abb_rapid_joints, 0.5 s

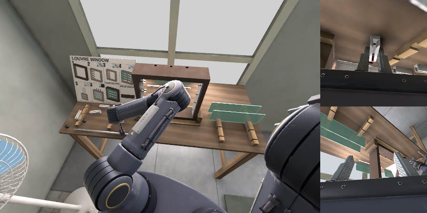R joints -65 39 -110 94 -133 -91 75, 425 -243 377, 22 38 -90, -87 50 0, 81. L joints -19 82 -80 123 -47 -52 -92, 403 440 20, 43 31 -85, -59 81 0, 15. Torso joints 502. Base. Camera 42 30 750, 57 24 -78, 39 -92 0
T_ROB_R: MoveAbsJ [-64.7,38.5,-109.7,94.3,-132.5,-91.4,75.2], vmax, fine, tool0;
T_ROB_R: g_MoveTo 81.2;
T_ROB_L: MoveAbsJ [-19.1,81.6,-80.1,123.4,-47.4,-52.3,-92.1], vmax, fine, tool0;
T_ROB_L: g_MoveTo 15.1;
Set_torso [502.1];
Set_base [0.0,0.0,0.0];

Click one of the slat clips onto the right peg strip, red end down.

T_ROB_R: MoveAbsJ [-64.7,38.5,-109.8,94.4,-132.5,-91.3,75.1], vmax, fine, tool0;
T_ROB_L: MoveAbsJ [-22.1,72.7,-83.8,126.8,-57.1,-54.1,-88.6], vmax, fine, tool0;
T_ROB_L: g_MoveTo 0.0;
Set_base [0.0,-0.1,0.0];
